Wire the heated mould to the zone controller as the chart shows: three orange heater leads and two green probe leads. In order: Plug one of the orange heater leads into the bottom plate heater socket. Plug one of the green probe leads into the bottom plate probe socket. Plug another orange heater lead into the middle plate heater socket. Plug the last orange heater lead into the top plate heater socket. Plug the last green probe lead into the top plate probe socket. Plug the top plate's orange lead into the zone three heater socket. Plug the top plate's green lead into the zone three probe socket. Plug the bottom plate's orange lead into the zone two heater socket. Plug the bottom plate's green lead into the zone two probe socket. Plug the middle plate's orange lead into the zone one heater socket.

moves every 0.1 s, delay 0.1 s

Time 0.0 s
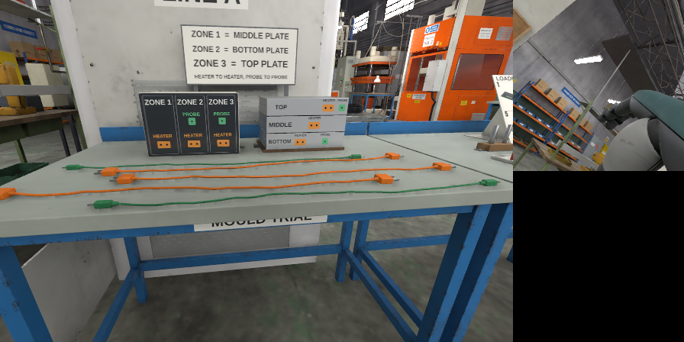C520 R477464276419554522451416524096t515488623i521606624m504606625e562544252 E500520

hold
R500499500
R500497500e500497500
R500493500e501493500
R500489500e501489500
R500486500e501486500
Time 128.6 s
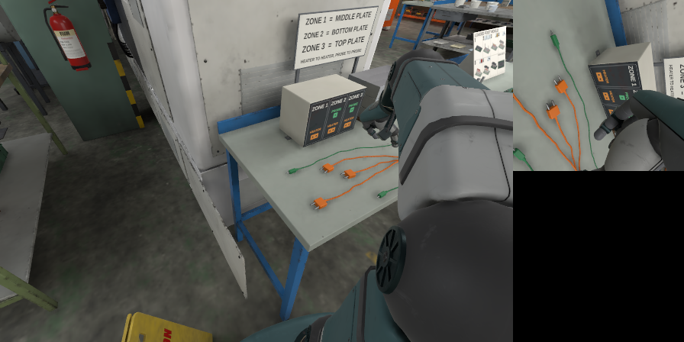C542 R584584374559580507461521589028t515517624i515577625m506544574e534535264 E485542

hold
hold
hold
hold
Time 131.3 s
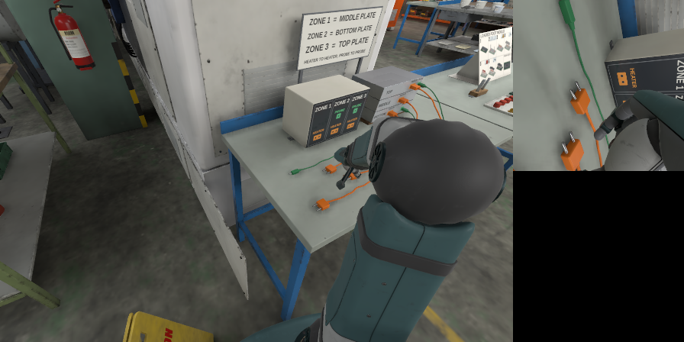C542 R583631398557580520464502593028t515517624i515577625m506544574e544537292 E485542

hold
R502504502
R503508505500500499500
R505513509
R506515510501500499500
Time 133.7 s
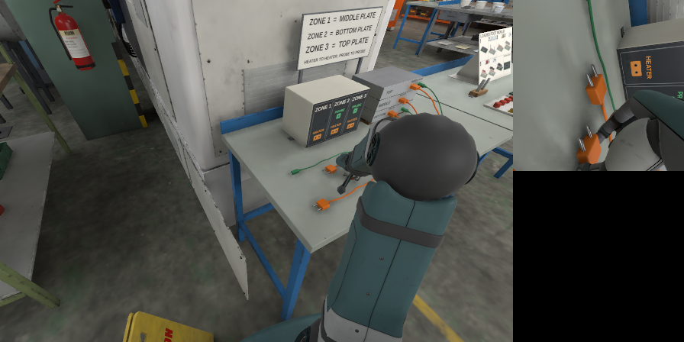C542 R588641403558579520465501594015t515526624i514569626m507544572e548541302 E485542

Rm500500497
Rm500500497
Rm500500497
R500501500499501501500
R502500501498504506500m500500497
R503500503496509511500
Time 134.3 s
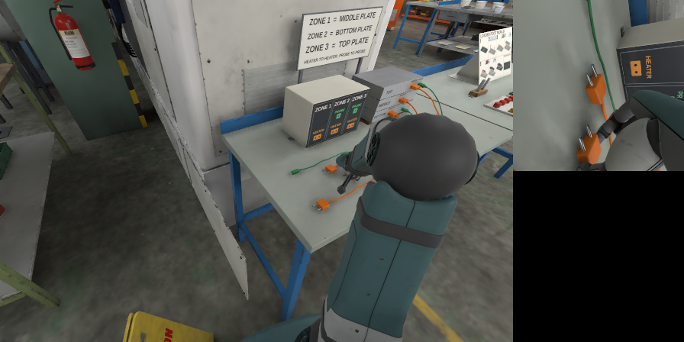C542 R588641403558579520466501594015t515526624i515568626m507544567e548541302 E485542

R505500505496513515500
R506500505496516517500
R507500505497519519500
R507500505498522520500
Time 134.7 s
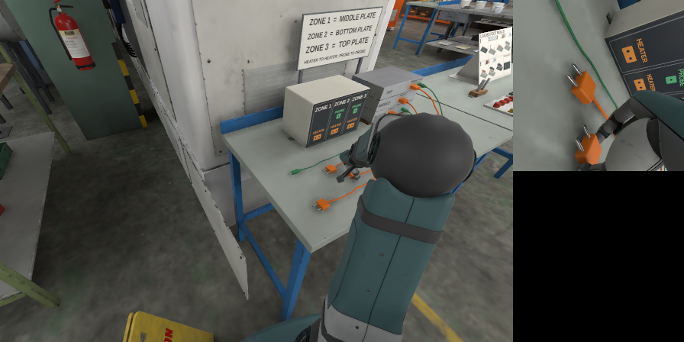C542 R589640404544589507482501598015t515525624i515568625m507544565e549542304 E485542

R508500505500526521500
R509501505502528521500
R509501503504531521500
R508501502506532521500
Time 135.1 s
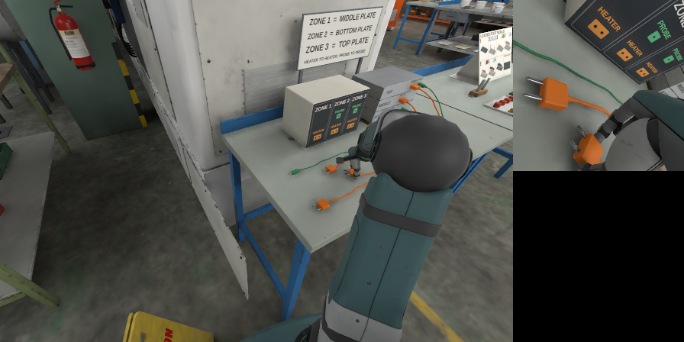C542 R591640406517598496516501599015t515525624i516567625m507544565e552544308 E485542

R508501502509533521500
R508502501512533520500
R507502500514531518500t501507499i500494499m500501499
R506502499515528516500t502506499i500495499m500501500
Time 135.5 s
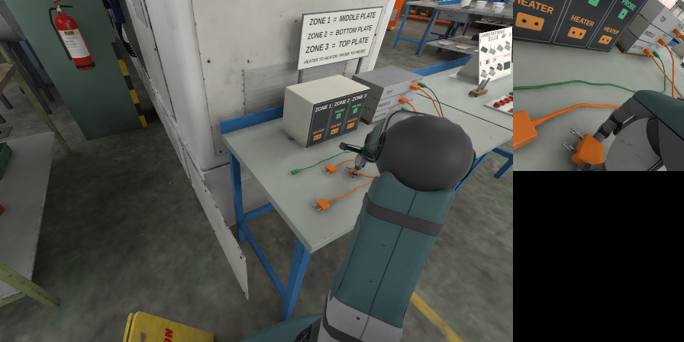C542 R593640407488599507558501581015t515525624i516568625m507544565e554545308 E485542

R506502499516526515500t502507499i500494499m500500501
R505503499517523513500i500493499m500500501
R504503499517520511500t501509499
R504503499517517510500t501509499m500500499
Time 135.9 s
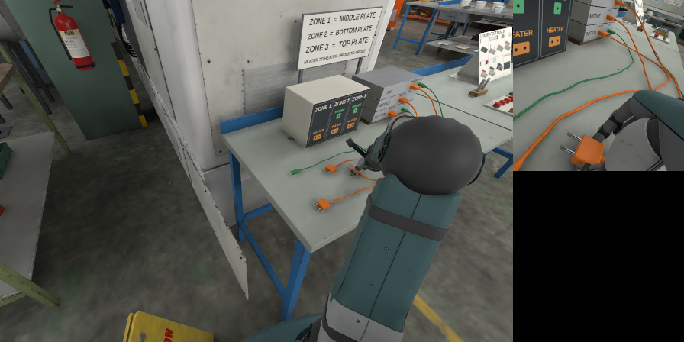C542 R594640408475590536583501555016t516525624i515567625m507544565e554544306 E485542

R503504499517514509500
R503504500517512507500
R502504500516510506500
R502504500514508505500
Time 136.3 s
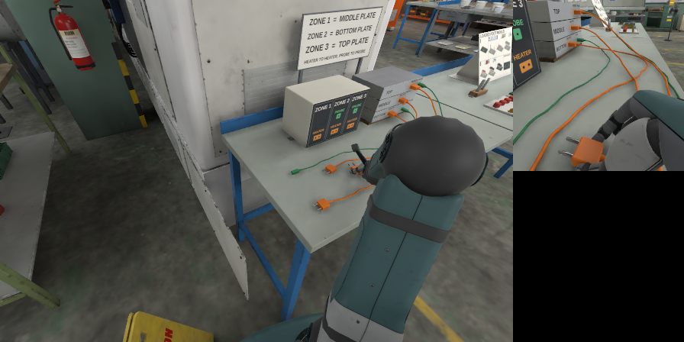C542 R596640409475574562593501537016t516525625i515567626m507544565e554544306 E485542

R501503500508504503500
hold
hold
R500501500500500500500
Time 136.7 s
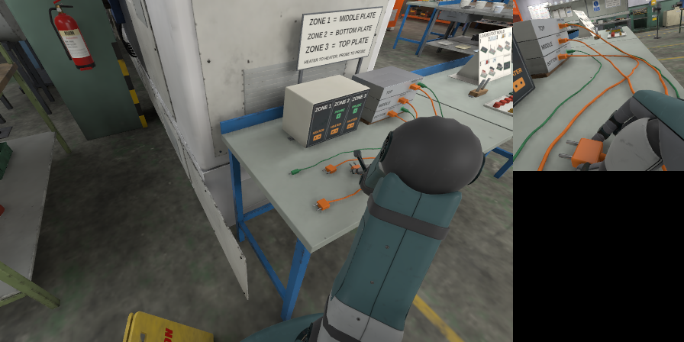C542 R596641409476564573595501530016t516525625i515567626m507544564e555545307 E485542

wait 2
Rt501512497i501491498
R500500501t501519494i502484495m500500501
R501496505t502527491i504476492m500501500
R503490509i504476491m500501499
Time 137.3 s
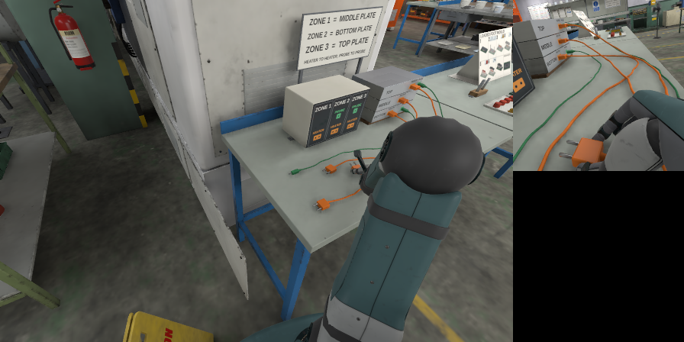C542 R596641409476564573595502530015t516526624i515567626m507544565e555545307 E485542

R504483514t502519495i503482495
R506480520499499500500t501512497i502488497m500500498
R511484535497497498500
R516490550495495496500
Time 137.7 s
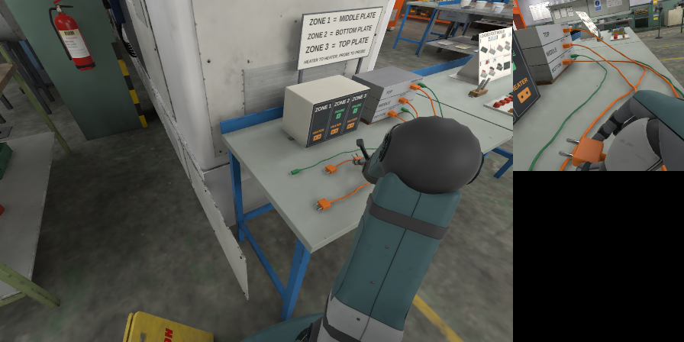C542 R598634416475565572595502531015t515526624i515567626m507545563e555545307 E485542

R520495561493494496500t501514497i502487497
R521497564493494495500t501517496i502484496
R520499563493493495500t502519495i503482495
R519500560494493495500t502521493i503479493
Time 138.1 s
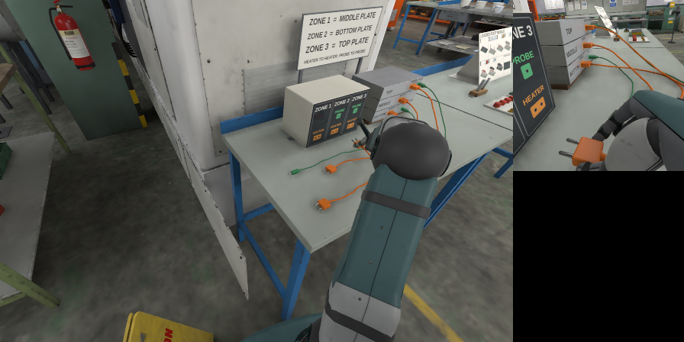C542 R606632441473573563592500539015t515526625i515568626m507545562e560555320 E485542

R516499552495494496500t502523493i503477492
R513499540496496497500t502525492i503475491
R508499523498498498500
hold
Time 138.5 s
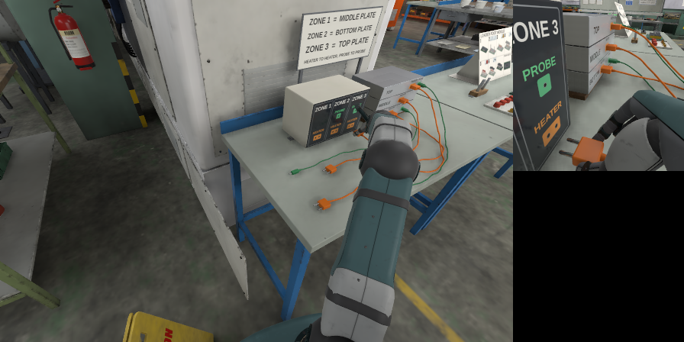C542 R611632460473579554589499546014t516526624i515567626m507545562e566573335 E485542

Rt502522493i504478493
Rt501515496i503485496
Rt501512497i502488497
hold
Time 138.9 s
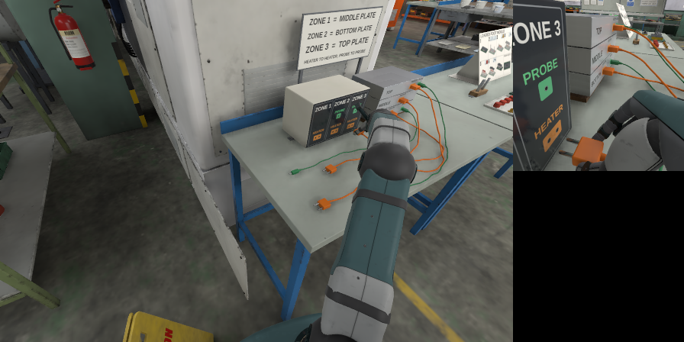C542 R612632461473579555589498546015t516526624i515567626m507545562e566575337 E485542

R500500501
R500500503500501501500
R501500506499501503500
R501500508498502504500
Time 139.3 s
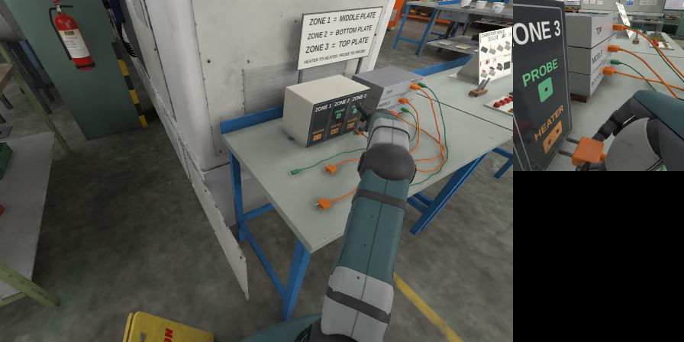C542 R612632461473579555589499546015t516526624i515568626m507545562e566576337 E485542

R501500508
R499500508
R497500508500500501500
R498503509
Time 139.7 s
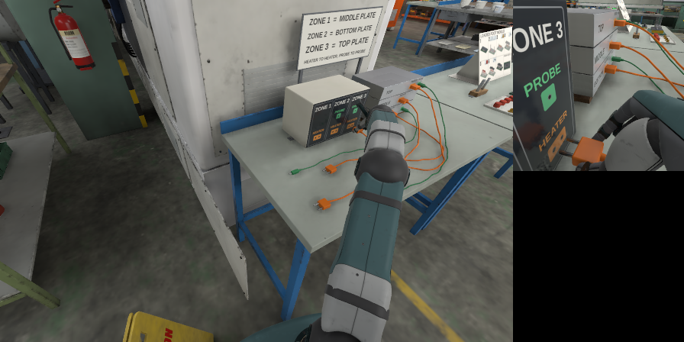C542 R612632465471579554590503544015t516526624i515568626m507545562e567581340 E485542

R499503509500499500500
R498502508
R496499506
R496499504t502514496i502486496
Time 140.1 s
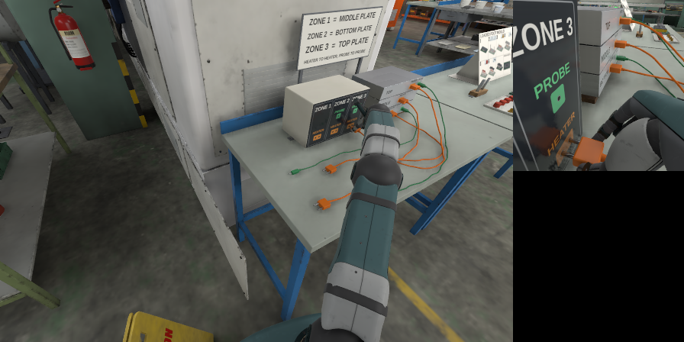C542 R611633468470579553589503545015t514526624i515567626m507545562e568587343 E485542

Rt503517495i503484495
R498500502t503519495i503481494
R497500502t504522494i503479493
Rt505529490i505471489m500500501
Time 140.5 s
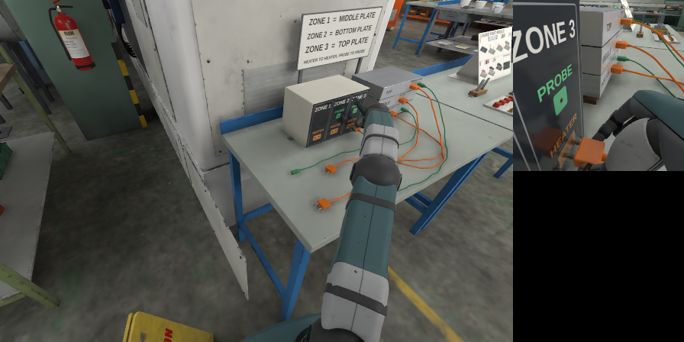C542 R610633469470579553589504545015t513526624i515567625m507545562e567588344 E485542

R496500504500499500500t507540483i507462482
R495500505t507540482
R494500507i507461481
R493500508500499500500m500500499
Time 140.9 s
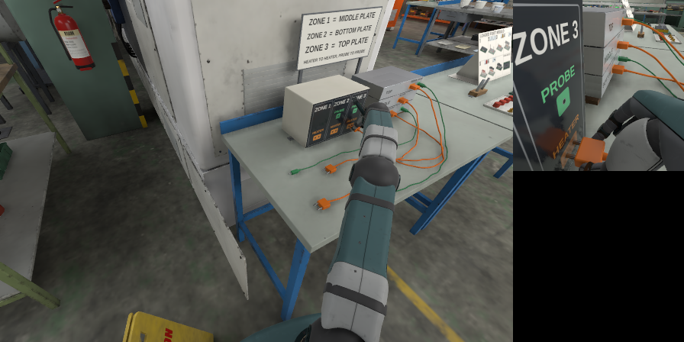C542 R610633469469579553589504546013t513528624i516567625m507545563e567589344 E485542

R494500507
R494500507
R493501508501499500500
R492501509
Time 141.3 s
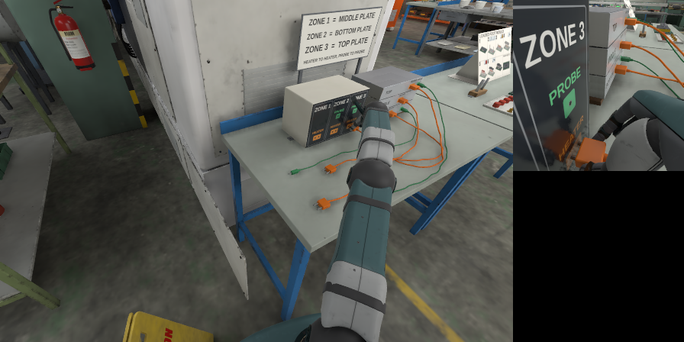C542 R609632471469579553589504546013t511527624i515567625m507545562e567593346 E485542

R491501509
R491502509500498499500
hold
Rt511538483
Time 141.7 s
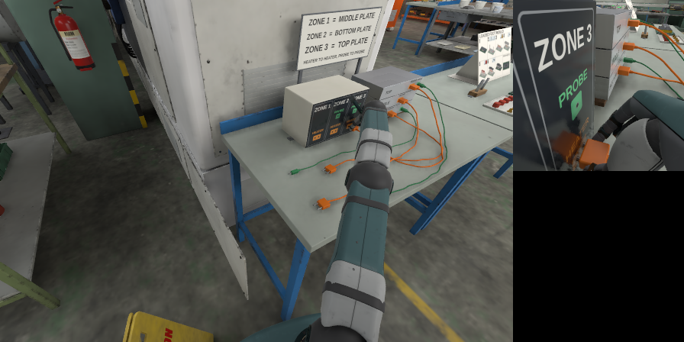C542 R608632472469579552588503547013t508528623i515567625m507545562e567595347 E485542

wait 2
R495503503500500500500t508526491i505473490
R496503500t502506499i501493499
R496503500t500498500i500501500
R498502500t499496500i499502500
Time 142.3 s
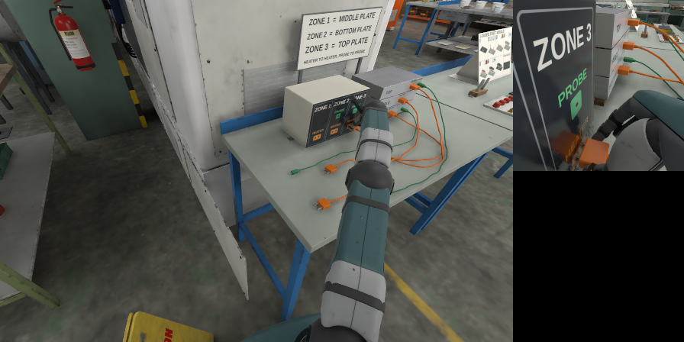C542 R608632471469579553588504547014t508528623i516569626m507545562e567594346 E485542

R502503496500501500500t500491500i500504499m500500501
R506502489t503491500i500505499m500499505
R509500485500502500500t505494501i500505500m500499506
R509500485500502500500t505498501i500501500m500500506
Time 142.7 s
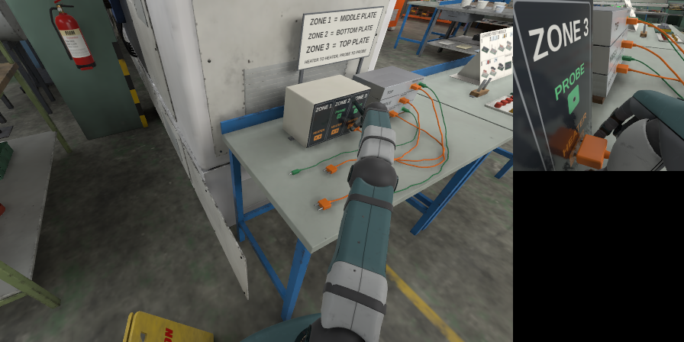C542 R609633469469579553589504546024t509521623i515575625m507544564e567589344 E485542

R506501491t504500500i501498500m499500506
Rt503501500m499500505
R500501500i500499500m500500504
Rm500500502
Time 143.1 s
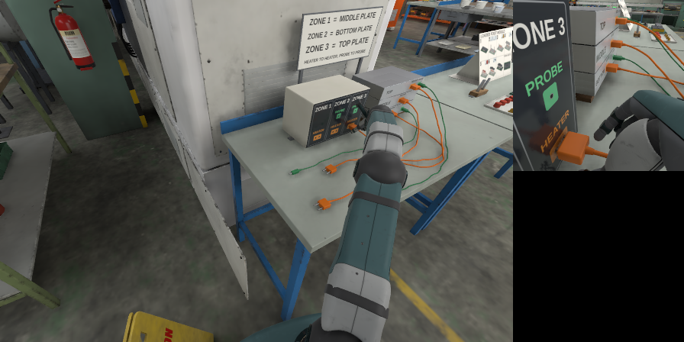C542 R612633466470579554590503544025t514519624i515575625m506544572e568584341 E485542

hold
hold
Rt500504500i500496500
R500499500
Rt500504500i500495500
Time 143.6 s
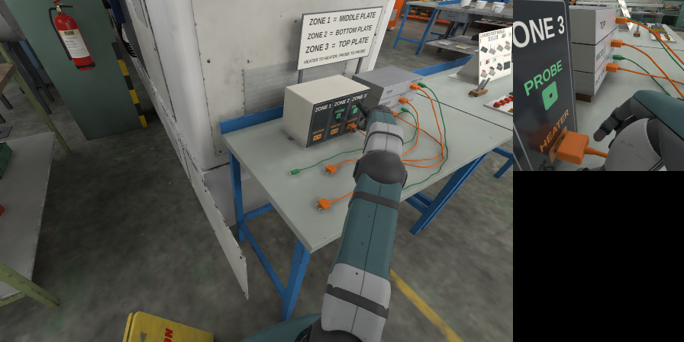C542 R612633466470579554590504544022t515521624i515573625m506544574e568584341 E485542

Rt500503500i500496500
Rt500503500i500496500
Rt500503500i500496500
Rt500504500i500496500
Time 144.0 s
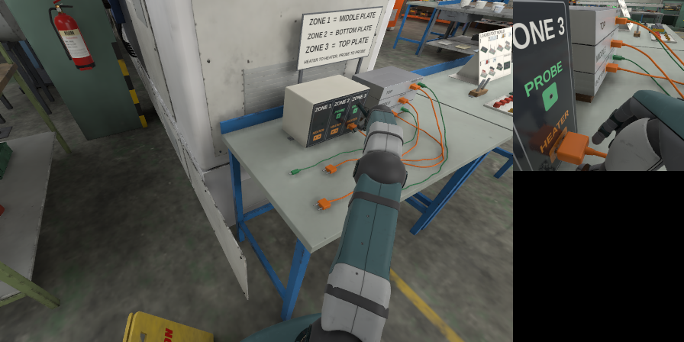C542 R612633466470579554590504544016t515525624i515569625m506544574e568584341 E485542

Ri500495500
Rt500504500i500495500
Rt500504500i500495500
Rt500504500i500495500
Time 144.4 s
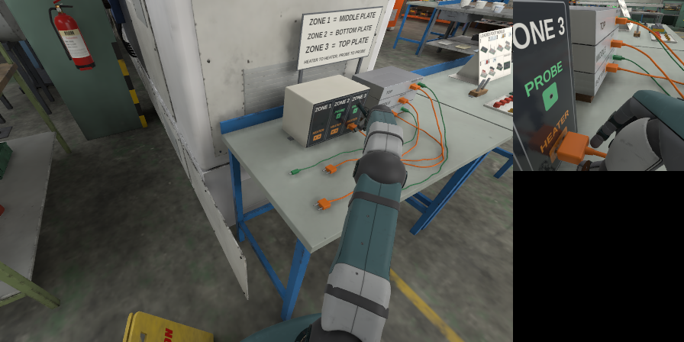C542 R612633466470579554590504544010t515529624i515563625m506544574e568584341 E485542

R500500501t500498500i500495500
R499500502i500495500
R497500503i501495500
R495500505500499500500t501501500
